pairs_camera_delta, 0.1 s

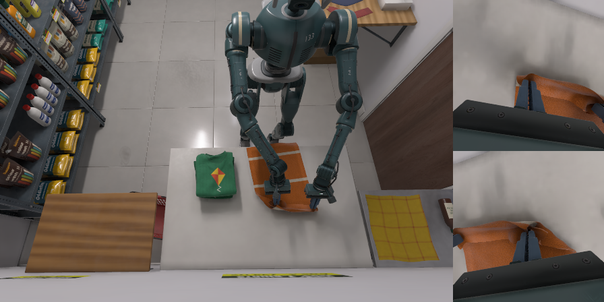R 234 237 1133, 9 80 60, -100 7 5, 3. L 402 254 1120, -4 80 60, -100 -3 -2, 4. Base. Camera 1182, -2 -40 -92

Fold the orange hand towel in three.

R: position x=+0 y=+2 z=+1 rotation rx=-0.2 ry=-0.1 rz=+0.5 grip=+1 | L: position x=+0 y=+3 z=+0 rotation rx=-0.1 ry=+0.1 rz=-0.1
